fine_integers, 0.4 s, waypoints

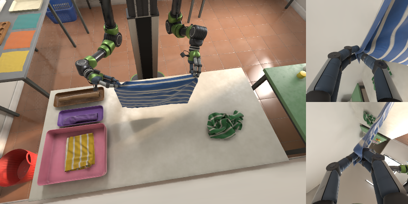R 554 -214 391, 39 89 -22, -80 21 -57, 0, tips 0 -5 145, 12 3 148, -12 1 147. L 551 227 390, 98 -14 -17, -20 -22 -95, 0, tips 0 6 146, 12 -3 146, -12 -5 148. Base. Camera 1011 -73 1057, -44 5 -90, 15 99 -1
55392,-21443,39124,-14016,11405,3837,0,0,-488,14495,1151,290,14801,-1152,99,14667,55122,22670,38968,-14726,13180,-13790,0,0,588,14614,1151,-294,14638,-1152,-473,14791,0,0,0

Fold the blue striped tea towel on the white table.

55314,-21902,39083,-14016,11404,3850,0,0,1258,13631,1152,-1255,14023,-1151,-1273,13955,55069,23113,39019,-14726,13179,-13788,0,0,-1444,13518,1151,1010,13974,-1152,1239,13947,-1,0,-1
